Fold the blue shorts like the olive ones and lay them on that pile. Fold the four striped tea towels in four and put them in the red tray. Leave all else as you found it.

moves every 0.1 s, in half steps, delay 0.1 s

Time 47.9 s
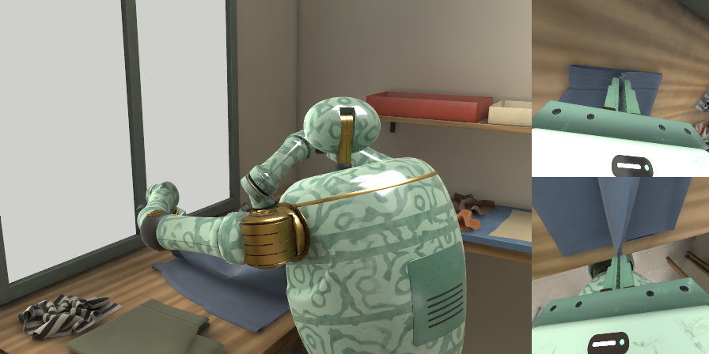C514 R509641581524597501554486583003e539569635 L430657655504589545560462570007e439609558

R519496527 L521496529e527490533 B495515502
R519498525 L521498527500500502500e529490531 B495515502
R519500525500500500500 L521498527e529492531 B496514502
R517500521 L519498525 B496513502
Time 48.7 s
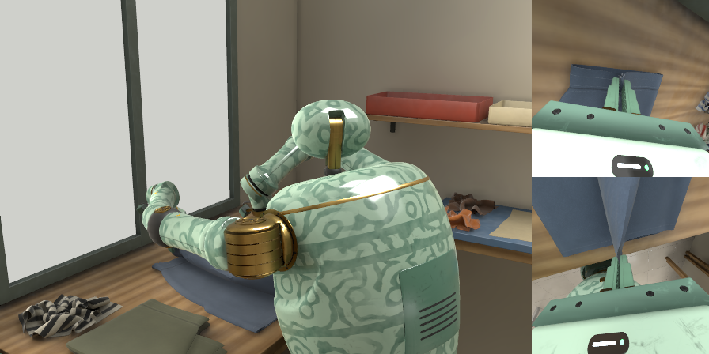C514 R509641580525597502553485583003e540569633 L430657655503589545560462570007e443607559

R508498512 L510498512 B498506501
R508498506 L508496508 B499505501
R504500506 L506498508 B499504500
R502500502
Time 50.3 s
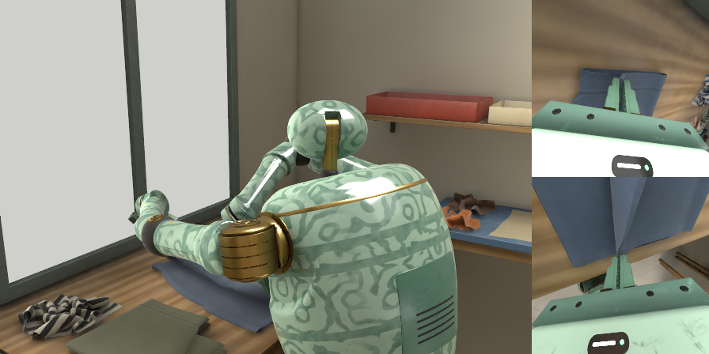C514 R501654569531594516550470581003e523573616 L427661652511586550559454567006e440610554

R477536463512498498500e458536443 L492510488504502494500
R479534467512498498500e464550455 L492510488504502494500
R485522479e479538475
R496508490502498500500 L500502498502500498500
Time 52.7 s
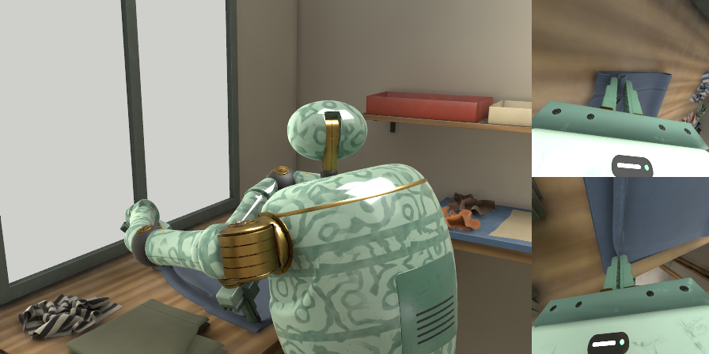C514 R493666557533591524547462579011e511594602 L424664648516583553557449564020e435614549

R498488496498500500506e500504502 L496484492498500500505
R492474494494502504500e504494512 L493474484494500504500
R488458494488502508507e511486524 L489462476492498506505
R486450494484502511500 L487454470490496506500
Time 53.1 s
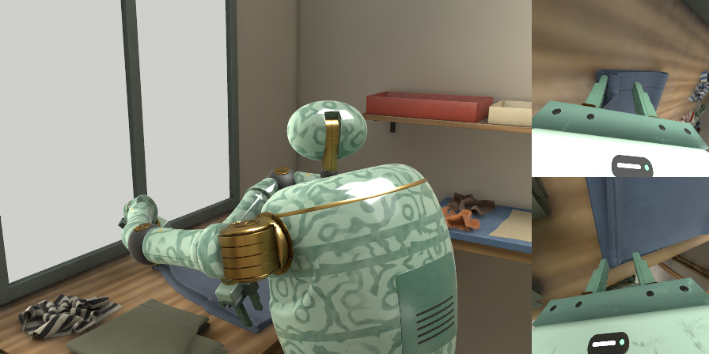C514 R492662556532592522548464580043e511594603 L423660646515585551557450565044e433613547

R486450498482504513500 L491452470488496508500
R493448522482504515500 L499450472482496513500
R502444548484504515503 L511448474477496515504
R506440562484502515500e555484580 L519444473473494517500
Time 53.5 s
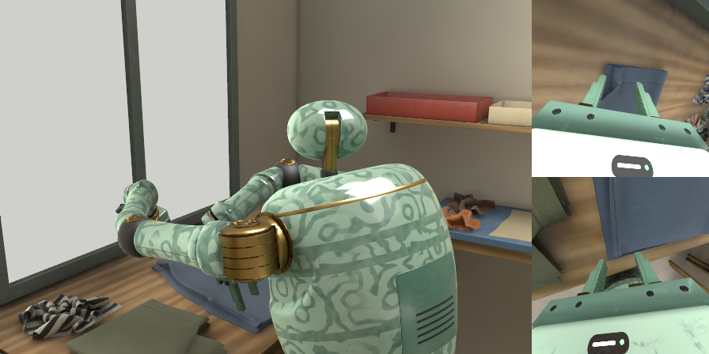C514 R489652557524597510553478582050e516590611 L421651640507589544558460571049e430606544

R508440564484502515500e561492580 L521442473473494517500
R508440564485502517500 L521442473475494517500
R506444560486502514500 L519446475475494517500
R503464536492502508500 L513464484
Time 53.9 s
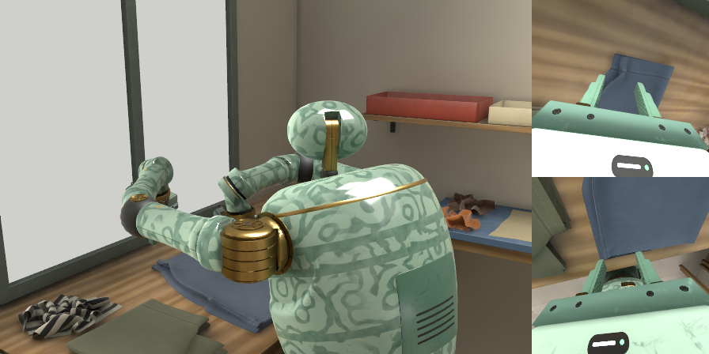C514 R490639571512599498556495583053e529587628 L425639634494596527559481579053e431595547

R502486512496502502503
R500498500500500500500 L500500496498500500500
hold
hold
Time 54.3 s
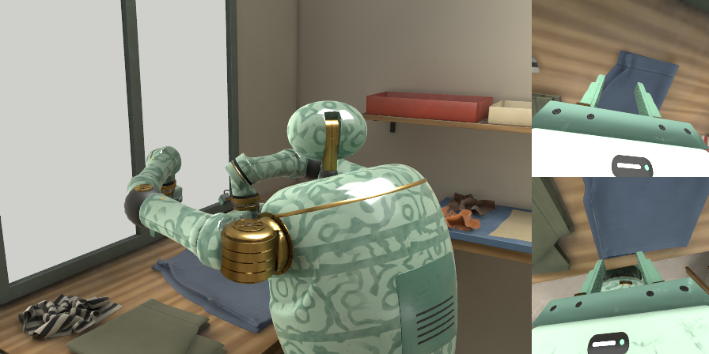C514 R491635576508599494557500582056e534586633 L426635632489597520558490581053e433591549

R500500498
L500498500
hold
hold
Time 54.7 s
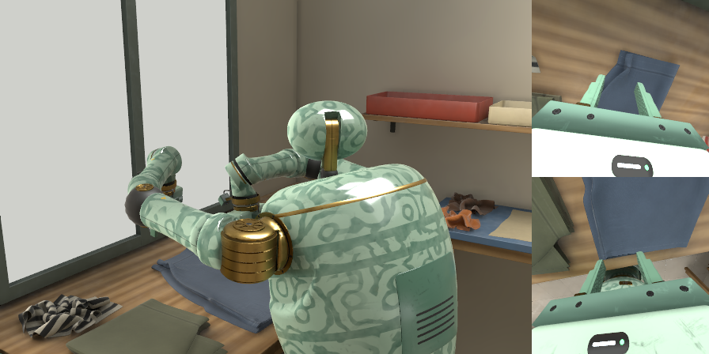C514 R491635576508600495556500583056e534586632 L426635632489597520558490581053e434591549

R495500518500490500500 L506500498498514500500
R487502538500480502500 L510502496496530502500
R484504551500476502500e515528516 L510504496496536502500
R484504549500474502500 L510502496496534502500
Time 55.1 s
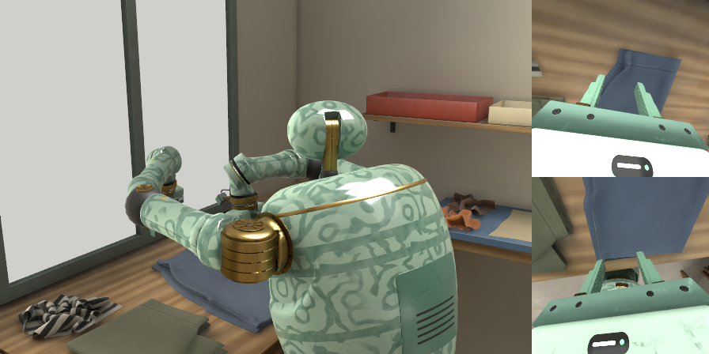C514 R489635580508600495551500586056e535588634 L427635632491598519566492574053e433592549

R484502547500474502500 L510502494494534502500
R486502547500476502500 L510504494494536502500
R486502549502476502500 L510504496496536502500
R484504549502474502500 L510502496496536502500
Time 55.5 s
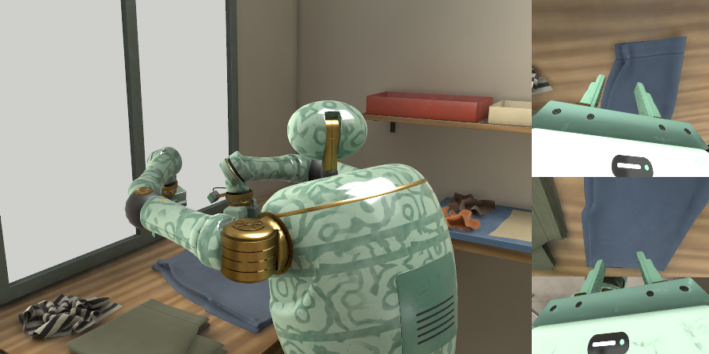C514 R486636590508600496534501594056e538593636 L429636631494598518583495555053e433593549

R484502547500474504500 L510502494496534502500
R484502547500476504500e508528506 L510502494494534500500
R484504549500476502500 L510502496494534502500
R484504549502476502500 L510502496496536502500
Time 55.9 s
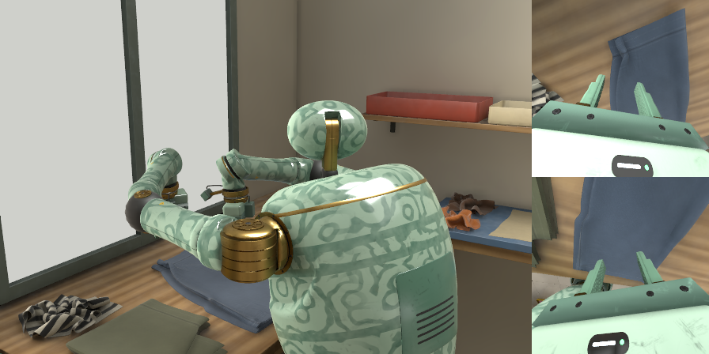C514 R482637600506600497516502599056e540597638 L431637630497599516595498532053e434595549

R484502547502476502500 L510504494496536502500
R484502547500476502500 L510504494496534502500
R484502547500474502500e504508502 L510502496496534502500
R486504547500474504500 L510502496494534502500
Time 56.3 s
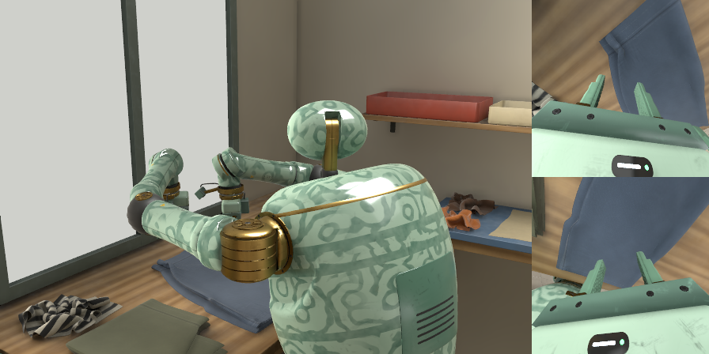C514 R479638611506600498497502600056e540601638 L433638629499599513600500506053e434596550

R484502547502476504500 L510502494494534502500
R484502549502476502500e498508498 L510504494496536502500
R482502547502476502500e498502498 L508504494496536502500
R482502547500474504500e496506496 L508502494494536502500
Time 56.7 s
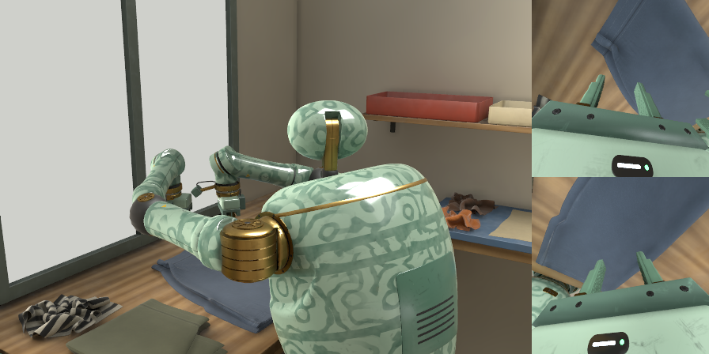C514 R475639621504600499479502598056e541603638 L435639628501600510598501481053e435597551

R484502547500474504500 L510502496494534502500
R484502549500474502500 L510502494496534502500
R484502549502476502500e492502494 L508502494496534502500
R484502547502476502500 L508502494496534502500
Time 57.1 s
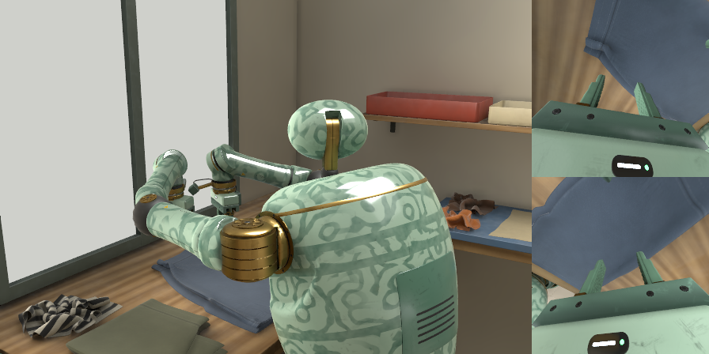C514 R472640632503600499461502592056e539605637 L436640627501600506590502456053e436598552

R484502547502476504500 L510502494496534502500
R484502547500474504500 L510504494494536502500
R484502549500474504500 L508504494494536502500
R484502545502478502500 L508502496496532502500
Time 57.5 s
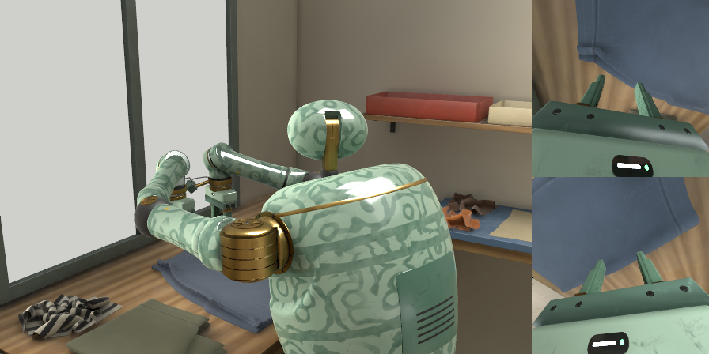C514 R468641642501600499445501583056e536606635 L438641626500600502575501434053e437599553

R491500528502486502500 L506500496498520500500
R496498508
hold
L500498500500500500500
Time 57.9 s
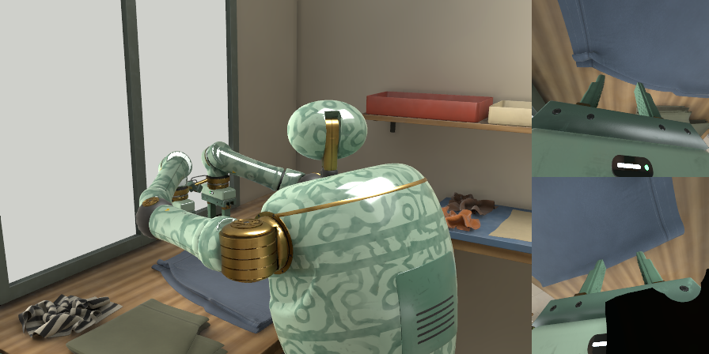C514 R466641648500600499436501577056e534606633 L439641625500600500564500423053e438600554

hold
hold
hold
B501498502
B503493505
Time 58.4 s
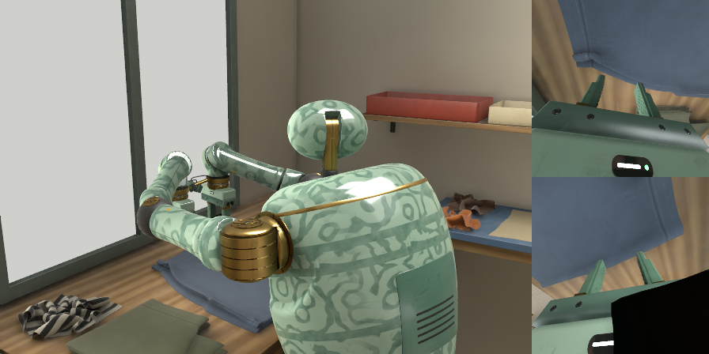C514 R466641648500600500436500577056e534606633 L439641626500600500564500423053e438600554

B505488508
L502498500 B507484511
B509480515
B511475518
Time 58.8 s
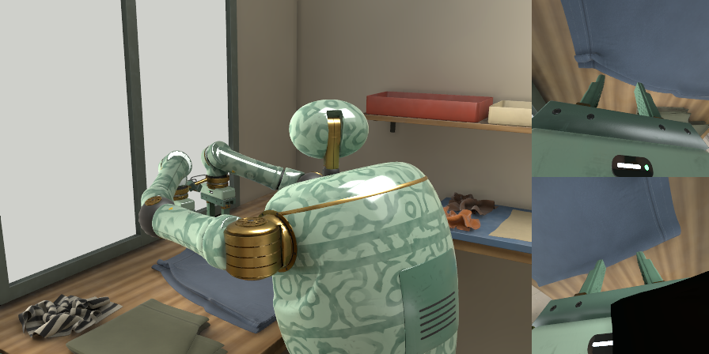C514 R465641650500600500434500575056e533606636 L439641627500600500566500425053e439600556

B512472520
B513470522
B515468524
B516465525
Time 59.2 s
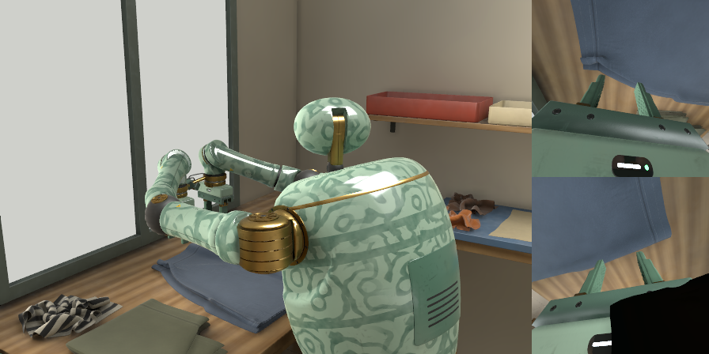C514 R463641656500600500430500572056e531606646 L437641631500600500570500429053e442600560

B516464526
B516464526
B516465525
B515466524
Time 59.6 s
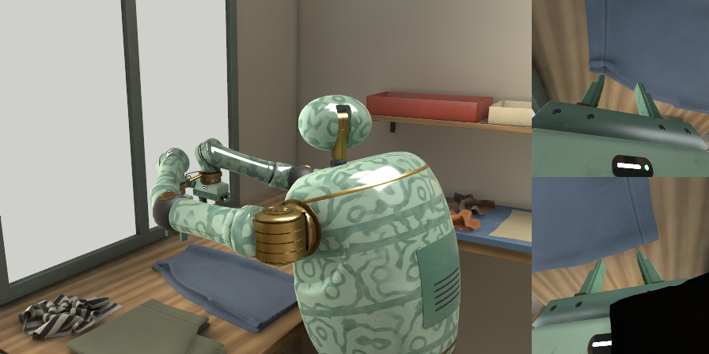C514 R459641663500600500425500566056e528606658 L435641636500600500575500434053e446600565

B514469523
B513471522
B512474519
B510477516
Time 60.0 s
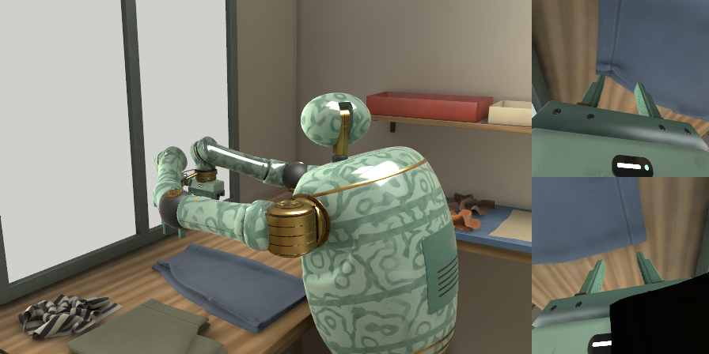C514 R455641669500600500421500561056e524606669 L433641641500600500580500439053e448600571

B508481513
B506485511
B504490507
B502496503
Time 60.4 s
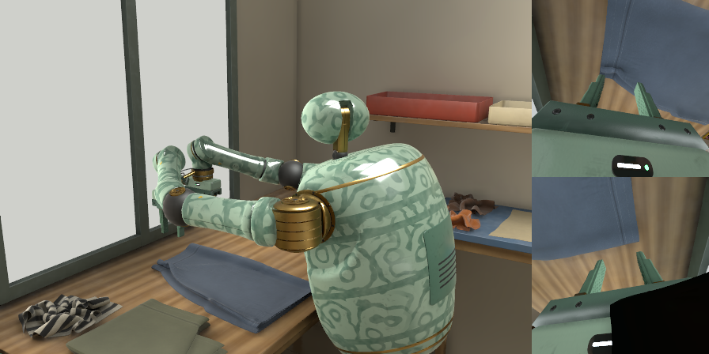C514 R452641673500600500418500557056e521606675 L432641644500600500582500443053e450600574

hold
hold
hold
hold
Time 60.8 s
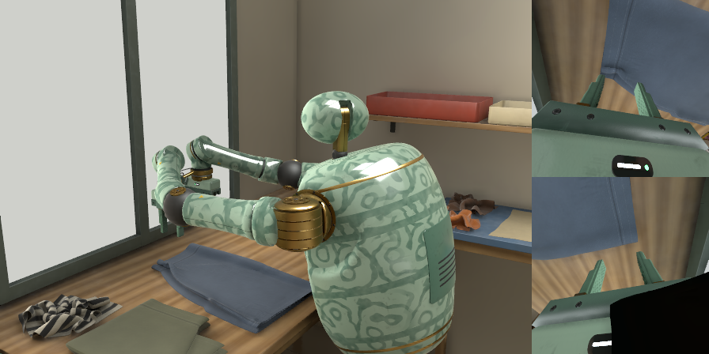C514 R452641673500600500418500557056e521606676 L431641644500600500582500443053e450600575

R500502500 L500502500
R500516500e500504514 L500516500e494518500
R500534500e501514528 L500534500e484536499
R500544502500500498500e499522536 L500544500498500498500e476544497
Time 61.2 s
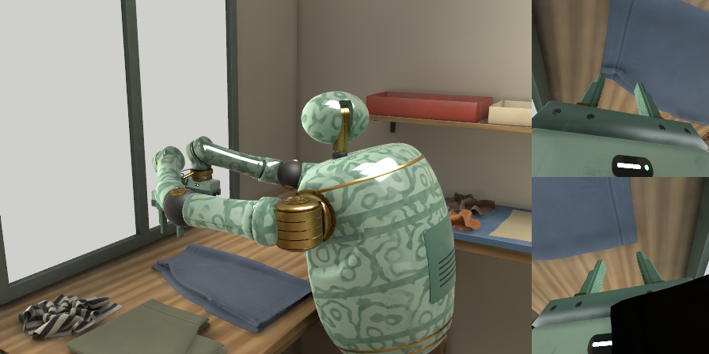C514 R452642673500600500418500557056e521606677 L432642644500600500582500443053e450601575

R500538500e499520536 L500536500e474538495
R504518498e503504530 L502518498502500500500e478520493
R504498498500500502500e505490516 L504498498502500502500e490500492
Re504488504
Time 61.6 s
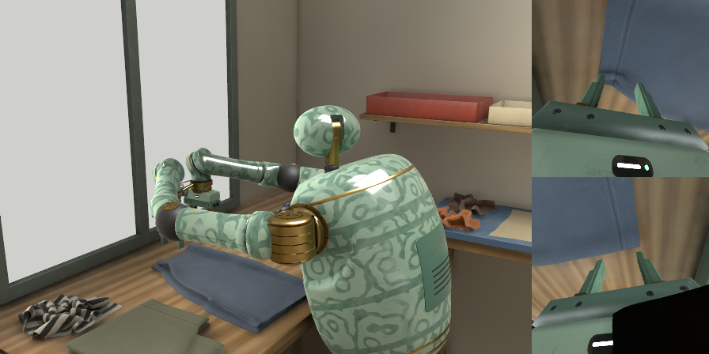C514 R451651673501600500418501557056e521610684 L431651644501600500582499443053e444609574

hold
hold
hold
R484522501496500496497 L490524508496500496500
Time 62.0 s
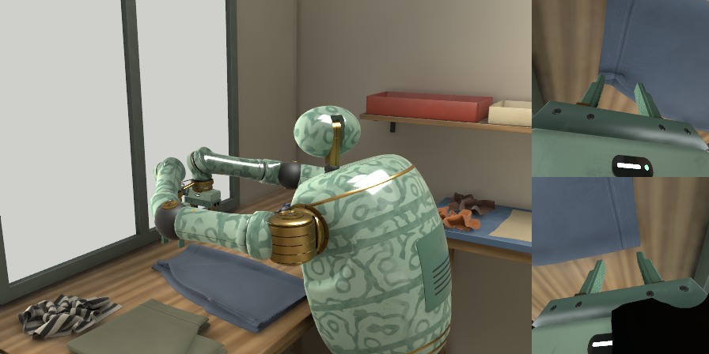C514 R452650673500600500418500557056e522608684 L432650644500600500582500443053e444608573

R468546503494500492496 L481548521494500492500
R462558505494498488500 L475560525492500490500
R464550507494498490500 L477552523494500492500
R478540503496500494500 L486542514496500494500
